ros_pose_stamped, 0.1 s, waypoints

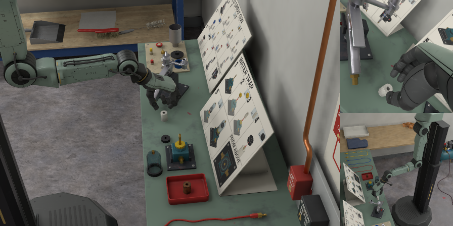R 526 34 76, 0 0 -100, 100 8 0, 33, tips 19 30 148, 31 82 150, 8 82 150, -14 48 79. Camera 261 -1350 1226, 16 75 -65, 97 -23 -3
pose: {position: {x: 0.5258, y: 0.0341, z: 0.0757}, orientation: {x: 0.680, y: 0.734, z: 0.000, w: 0.000}}
gripper: {position: 0.0329}
thumb: {thumb_x: 0.0192, thumb_y: 0.0302, thumb_z: 0.1482}
index: {index_x: 0.0309, index_y: 0.0823, index_z: 0.1496}
middle: {middle_x: 0.0080, middle_y: 0.0821, middle_z: 0.1497}
ring: {ring_x: -0.0137, ring_y: 0.0480, ring_z: 0.0794}

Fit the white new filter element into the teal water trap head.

pose: {position: {x: 0.5268, y: 0.0332, z: 0.0675}, orientation: {x: 0.679, y: 0.734, z: -0.002, w: -0.001}}
gripper: {position: 0.0368}
thumb: {thumb_x: 0.0193, thumb_y: 0.0282, thumb_z: 0.1482}
index: {index_x: 0.0309, index_y: 0.0837, index_z: 0.1496}
middle: {middle_x: 0.0080, middle_y: 0.0835, middle_z: 0.1497}
ring: {ring_x: -0.0138, ring_y: 0.0480, ring_z: 0.0795}
